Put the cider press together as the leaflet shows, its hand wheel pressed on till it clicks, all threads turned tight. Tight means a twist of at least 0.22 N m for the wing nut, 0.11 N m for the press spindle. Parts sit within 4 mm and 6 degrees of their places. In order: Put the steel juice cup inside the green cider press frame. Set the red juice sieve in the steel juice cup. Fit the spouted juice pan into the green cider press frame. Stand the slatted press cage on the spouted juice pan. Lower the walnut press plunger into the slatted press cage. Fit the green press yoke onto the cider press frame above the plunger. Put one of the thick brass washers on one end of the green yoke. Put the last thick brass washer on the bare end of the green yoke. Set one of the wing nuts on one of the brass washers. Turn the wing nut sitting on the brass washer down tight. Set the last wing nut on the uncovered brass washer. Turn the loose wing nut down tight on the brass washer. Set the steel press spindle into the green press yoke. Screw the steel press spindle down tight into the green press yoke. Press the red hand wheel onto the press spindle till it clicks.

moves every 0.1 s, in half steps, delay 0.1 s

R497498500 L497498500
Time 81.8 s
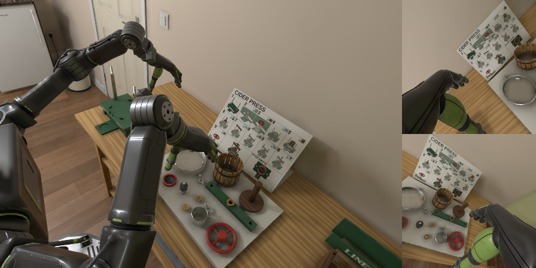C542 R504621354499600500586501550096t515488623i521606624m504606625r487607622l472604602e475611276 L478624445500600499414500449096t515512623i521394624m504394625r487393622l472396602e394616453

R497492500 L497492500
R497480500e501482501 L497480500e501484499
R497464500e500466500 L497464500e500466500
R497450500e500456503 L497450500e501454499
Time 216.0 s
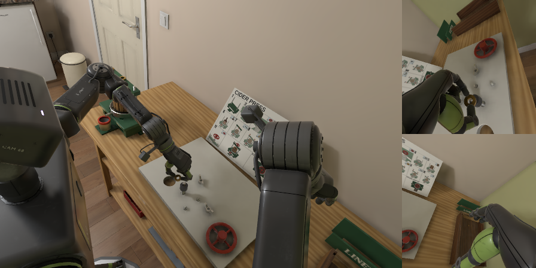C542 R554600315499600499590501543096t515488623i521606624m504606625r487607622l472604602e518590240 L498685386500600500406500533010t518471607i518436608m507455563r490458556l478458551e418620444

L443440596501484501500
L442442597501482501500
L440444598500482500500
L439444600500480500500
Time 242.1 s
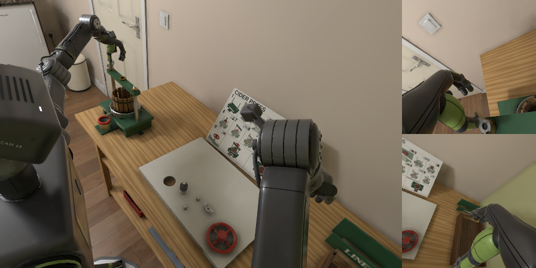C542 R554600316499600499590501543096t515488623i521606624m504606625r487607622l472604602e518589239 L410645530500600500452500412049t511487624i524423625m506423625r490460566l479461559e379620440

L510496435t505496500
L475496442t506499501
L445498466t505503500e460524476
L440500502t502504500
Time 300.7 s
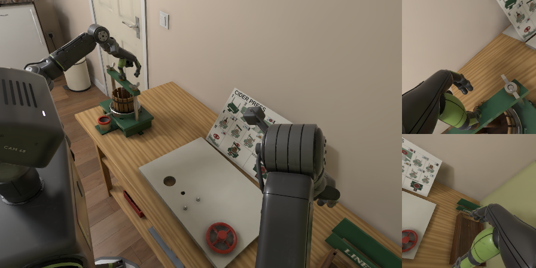C542 R555600314499600500590501543096t515488623i521606624m504606625r487607622l472604602e519590240 L431647499500600499421499439043t520479624i524421625m507420625r490460566l479461560e364626433

L489500536t495505500
L512498535t491500500
L531496526t492494500
L542496508t493488500
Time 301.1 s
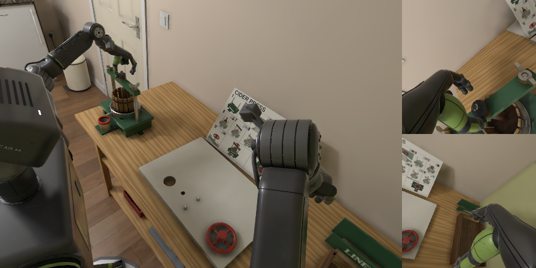C542 R553600315500600499590501543096t515488623i521606624m504606625r487607622l472604602e519590240 L425647506500600498421499438061t521497624i524421625m507420625r490460566l479461560e367625435

L546494489t498484500
L539494468t504482500
L528494456t511483500
L511492453t519483501
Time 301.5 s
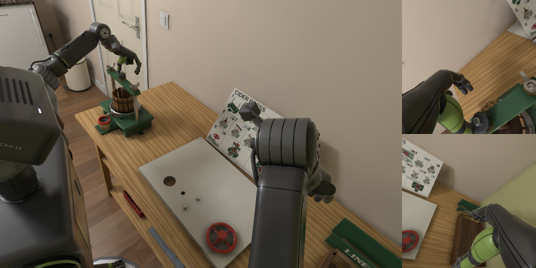C542 R553600316500600499590501543096t515488623i521606624m504606625r487607622l472604602e519590240 L430648507500600498421499439059t501495622i524421625m507420625r490460566l479461560e369624436

L498492456t526485502
L480492462t531490503
Re501496504 L469492468t533495503e473512481
L481494479t532495501
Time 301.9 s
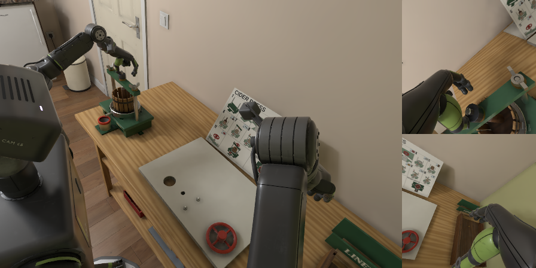C542 R553600316500600499590501543096t515488623i521606624m504606625r487607622l472604602e519591240 L426648502500600498420499440044t499480621i524421625m507420625r490460566l479461560e363625433

L495498494t519494499
Lt498505501
Lt488509502
Lt486508501
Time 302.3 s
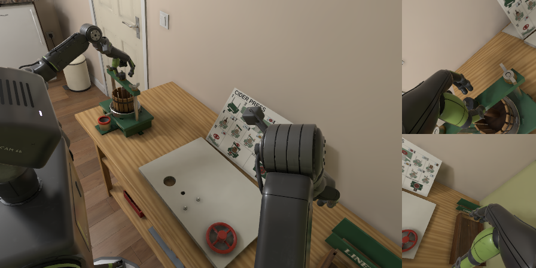C542 R554600314499600500590501543096t515488623i521606624m504606625r487607622l472604602e519590240 L424647499500600498421499439041t530477623i524421625m507420625r490460566l479461560e361627431

Lt491505500
hold
L499494496
hold
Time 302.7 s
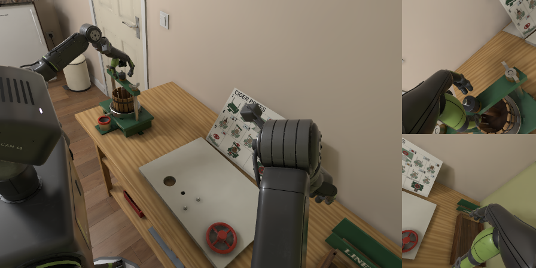C542 R554600315499600499590501543096t515488623i521606624m504606625r487607622l472604602e519590240 L424647499500600498421499439049t516485624i524421625m507420625r490460566l479461560e361627431

hold
hold
hold
L507494520
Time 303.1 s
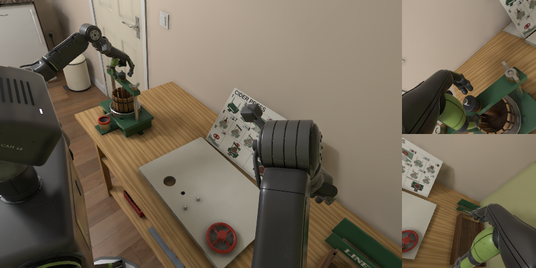C542 R554600315499600499590501543096t515488623i521606624m504606625r487607622l472604602e519590240 L424647499500600498421499439050t515485624i524421625m507420625r490460566l479461560e361627431

L513490542
L523494541
L531498529
L538498507t502494500
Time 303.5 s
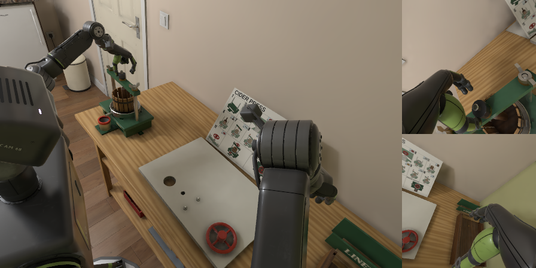C542 R554600315500600499590501543096t515488623i521606624m504606625r487607622l472604602e519590240 L426646506500600498421499439055t513491624i524421625m507420625r490460566l479461560e367625435

L541498485t505492500
L533498468t509492501
L521496455t515494501
L502496451t520498502
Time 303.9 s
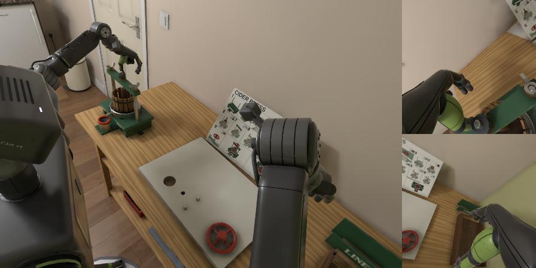C542 R553600316500600499590501543096t515488623i521606624m504606625r487607622l472604602e519590240 L431647507500600498421499439048t501483622i524421625m507420625r490460566l479461560e369624437

L486496454t523503503
L475496466t528509504
L471496480t531517505
L475496498t532524505
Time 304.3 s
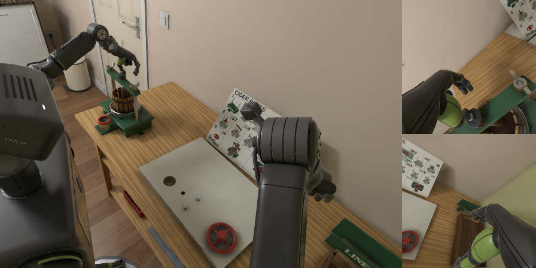C542 R554600316499600499590501543096t515488623i521606624m504606625r487607622l472604602e519591239 L429647503500600499420500440029t498465619i524421625m507420625r490460566l479461560e365625434

L484498512t529530505
L502502514t528534503
L519502510t523536501
L530502495t520534499
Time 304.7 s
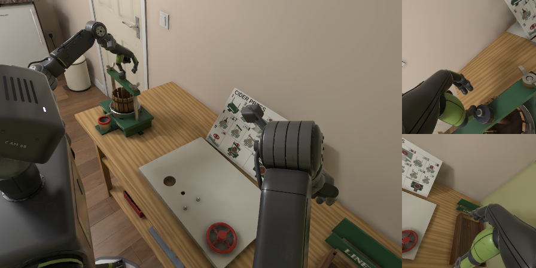C542 R554600315499600499590501543096t515488623i521606624m504606625r487607622l472604602e519590239 L427646507501600499420500440035t516470622i524421625m507420625r490460566l479461560e368624436

L534504478t519531498
L528504459t520527497
L515502444t524524497
L496502442t525522498
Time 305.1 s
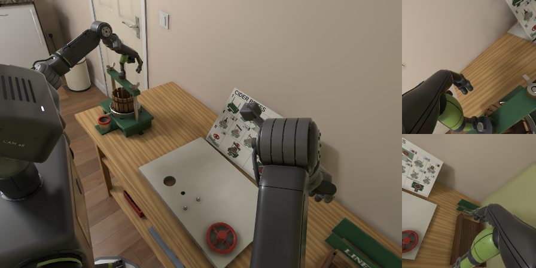C542 R554600316499600499590501543096t515488623i521606624m504606625r487607622l472604602e519590240 L432646508500600499420499440051t506486624i524421625m507420625r490460566l479461560e370624437

L479502444
L458502449t532527499
Re502494511 L443502457e460516476
L453502465t532538500
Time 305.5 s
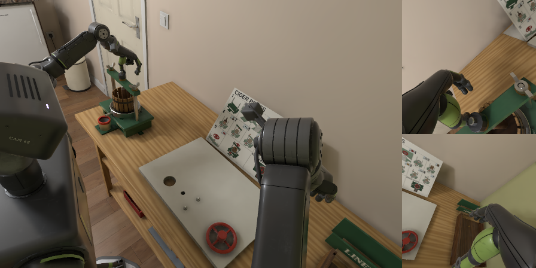C542 R555600316499600499590501543096t515488623i521606624m504606625r487607622l472604602e518591239 L430646503500600500419500442035t496470621i524421625m507420625r490460566l479461560e365625434

L473506470
Lt503496500
Lt491483503
Lt490482502
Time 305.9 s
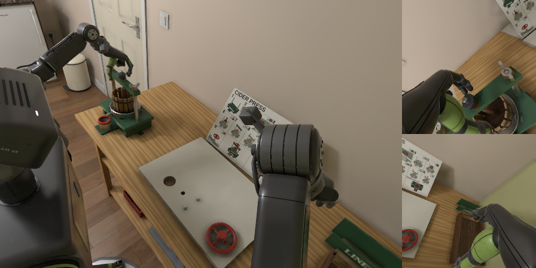C542 R553599313500600500590500543096t515488623i521606624m504606625r487607622l472604602e519590239 L423646497500600499421499439069t526505622i524421625m507420625r490460566l479461560e360627431

hold
Lt497495500
L499492496t498498500
L506492519
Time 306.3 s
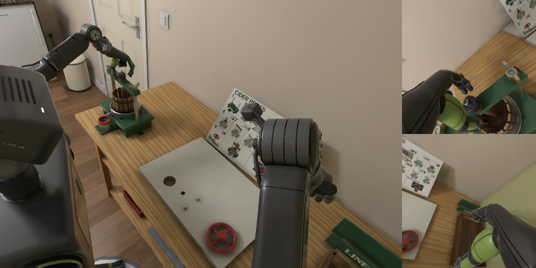C542 R554600316499600499590501543096t515488623i521606624m504606625r487607622l472604602e519590240 L424647500500600498421499439051t516487624i524421625m507420625r490460566l479461560e361627431

L516492542
L524496543
L532498527t500496500
L539498505t502492500
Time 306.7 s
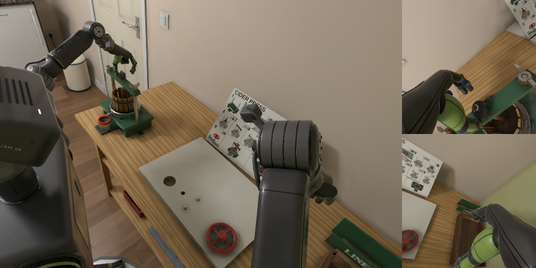C542 R553600315500600500590501543096t515488623i521606624m504606625r487607622l472604602e519590240 L426646506500600498421499439056t513492624i524421625m507420625r490460566l479461560e367625435

L541496485t505491500
L533494468t509490500
L524494455t515490501
L507494451t522491502
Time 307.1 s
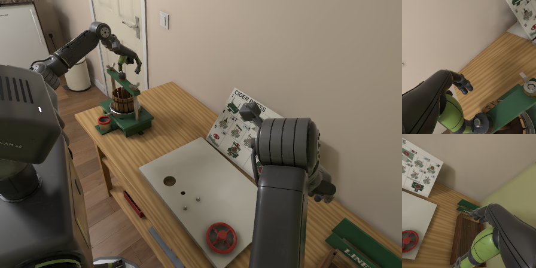C542 R553600316500600499590501543096t515488623i521606624m504606625r487607622l472604602e519590240 L430647507500600498421499439054t501490623i524421625m507420625r490460566l479461560e369624437

L493494453t526493503
L475494460t532498504
L462494467t535504504
L471494470t535511504
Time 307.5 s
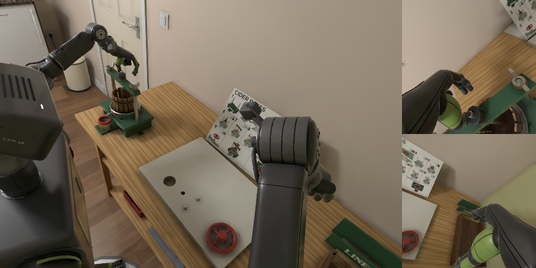C542 R554600316499600499590501543096t515488623i521606624m504606625r487607622l472604602e519590239 L427647503500600499420499440035t495470620i524421625m507420625r490460566l479461560e364625434

Lt533505500
Lt504504500
Lt488504501
Lt486503501
